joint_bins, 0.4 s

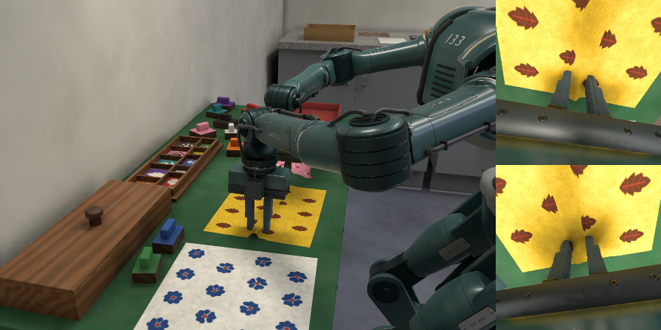R joints 76 4 -89 79 -103 87 -14, 447 53 13, 0 1 -100, 100 -2 0, 22. L joints 80 50 -93 102 81 -81 -40, 454 233 13, 0 0 -100, -100 3 0, 22. Torso joints 317. Base. Camera 279 1020 490, 22 -89 -40, -97 -24 0

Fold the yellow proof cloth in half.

128 127 128 127 128 128 128 41 128 129 128 128 129 128 127 42 128 128 128 128
